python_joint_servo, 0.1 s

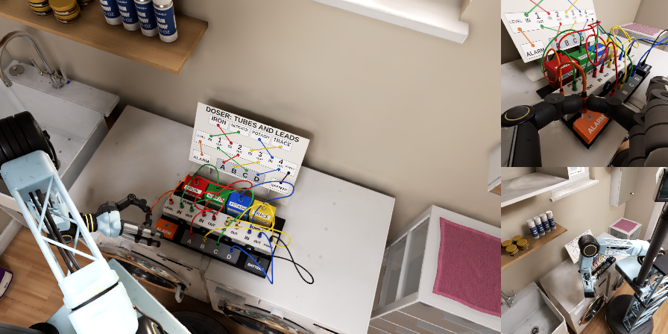R joints -73 67 10 115 104 -79 93, 359 375 155, 83 -45 -33, -47 -88 3, 4, tips 0 -15 158, 30 103 173, 0 12 161, -30 106 171. Torso joints 756. Base. Camera 169 -160 1401, 39 28 -88, 64 -76 5
arm.servo_j([-1.267, 1.165, 0.174, 2.016, 1.820, -1.375, 1.615])
arm.gripper.move(0.004)
arm.move_thumb(0.000, -0.015, 0.158)
arm.move_index(0.030, 0.103, 0.173)
arm.move_middle(0.000, 0.012, 0.161)
arm.move_ring(-0.030, 0.106, 0.171)
torso.move(0.756)
base.move(0.000, 0.000, 0.000)

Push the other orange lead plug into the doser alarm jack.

arm.servo_j([-1.382, 1.300, 0.067, 1.986, 1.824, -1.473, 1.710])
arm.gripper.move(0.000)
arm.move_thumb(0.000, 0.000, 0.148)
arm.move_index(0.030, 0.109, 0.170)
arm.move_middle(0.000, -0.012, 0.144)
arm.move_ring(-0.030, 0.105, 0.172)
torso.move(0.754)
